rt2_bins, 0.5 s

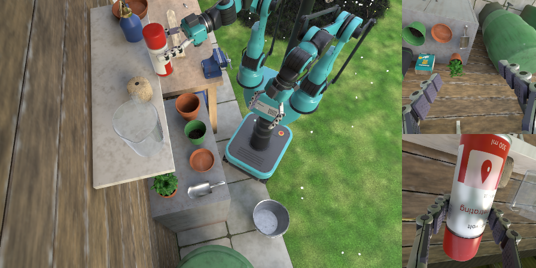R 614 -284 838, 88 -46 -10, 47 88 0, 64. L 506 69 568, 42 -15 -90, 34 94 0, 100. Camera 1023 189 1422, -35 -29 -89, -54 84 -6

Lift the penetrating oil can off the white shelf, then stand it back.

0 100 159 67 129 128 141 136 128 128 128 128 128 128 35
